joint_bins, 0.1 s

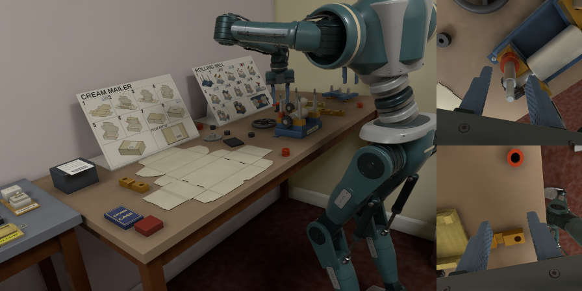R joints 98 77 -108 117 -92 80 -64, 375 -352 142, -1 1 -100, -97 -24 0, 43. L joints 101 33 -111 116 -87 72 -142, 380 101 143, -1 -1 -100, -68 -74 1, 41. Torso joints 419. Base. Camera -609 1066 471, 79 -51 -34, -57 -81 -10

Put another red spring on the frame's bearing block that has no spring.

124 133 125 121 125 122 114 100 135 130 134 125 141 136 133 95 129 128 128 128
